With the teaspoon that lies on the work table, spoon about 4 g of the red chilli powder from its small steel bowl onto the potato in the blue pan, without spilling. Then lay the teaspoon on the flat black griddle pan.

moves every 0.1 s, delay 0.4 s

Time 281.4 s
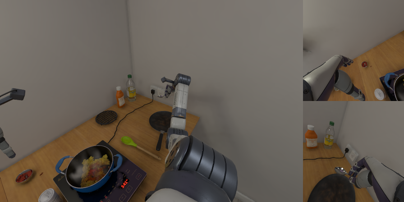C533 R531614441478597514498486599002t515539625i524555625m506555626r489543557l478541552e530616344 L385584312500600500589500454096t515512623i521394624m504394625r487393622l472396602e397566223 E437533

hold
hold
hold
hold
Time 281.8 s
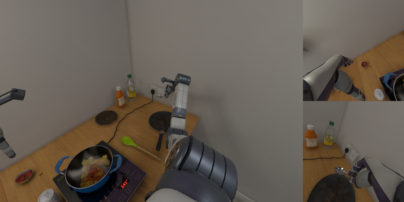C533 R530614440478597514498486599002t515539625i524555625m506555626r489543557l478541552e530616343 L384584312500600500589500454096t515512623i521394624m504394625r487393622l472396602e397565223 E437533

hold
hold
hold
hold
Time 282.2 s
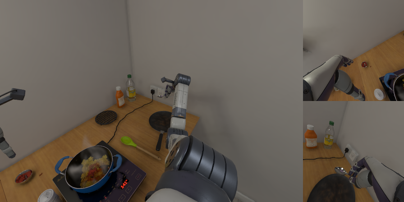C533 R530614440478597514498486599002t515539625i524555625m506555626r489543557l478541552e530616343 L384584312500600500589500454096t515512623i521394624m504394625r487393622l472396602e397565223 E437533

hold
hold
hold
hold
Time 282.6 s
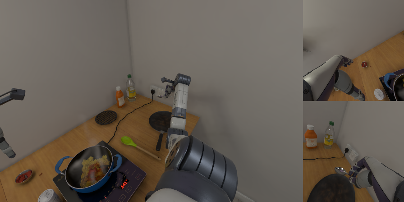C533 R530614441478597514498486599002t515539625i524555625m506555626r489543557l478541552e530616343 L384584312500600500589500454096t515512623i521394624m504394625r487393622l472396602e397565223 E437533

hold
hold
hold
hold
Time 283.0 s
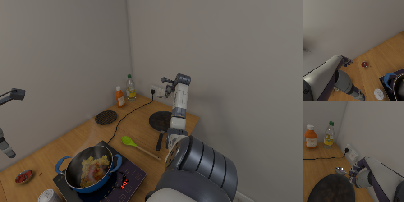C533 R530614440478597514498486599002t515539625i524555625m506555626r489543557l478541552e530616343 L384584312500600500589500454096t515512623i521394624m504394625r487393622l472396602e397565223 E437533

hold
hold
hold
hold
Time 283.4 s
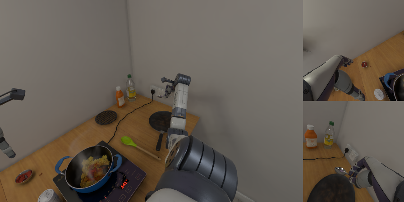C533 R530614440478597514498486599002t515539625i524555625m506555626r489543557l478541552e530616343 L384584312500600500589500454096t515512623i521394624m504394625r487393622l472396602e397565223 E437533

hold
hold
hold
hold
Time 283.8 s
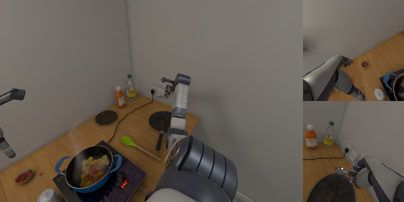C533 R530614440478597514498486599002t515539625i524555625m506555626r489543557l478541552e530616343 L384584312500600500589500454096t515512623i521394624m504394625r487393622l472396602e397565223 E437533

hold
hold
hold
hold
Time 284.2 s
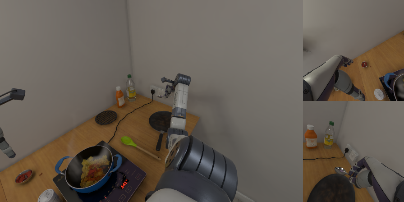C533 R530614440478597514498486599002t515539625i524555625m506555626r489543557l478541552e530616343 L384584312500600500589500454096t515512623i521394624m504394625r487393622l472396602e397565223 E437533

hold
hold
hold
hold
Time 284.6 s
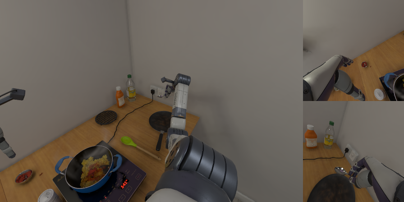C533 R530614440478597514498486599002t515539625i524555625m506555626r489543557l478541552e530616343 L384584312500600500589500454096t515512623i521394624m504394625r487393622l472396602e397565223 E437533

hold
hold
hold
hold
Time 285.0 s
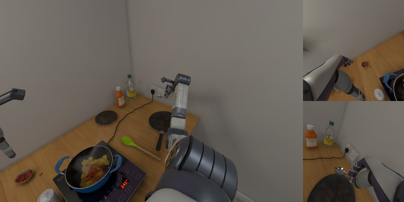C533 R530614440478597514498486599002t515539625i524555625m506555626r489543557l478541552e530616343 L384584312500600500589500454096t515512623i521394624m504394625r487393622l472396602e397565223 E437533

hold
hold
R500506500
R500514499
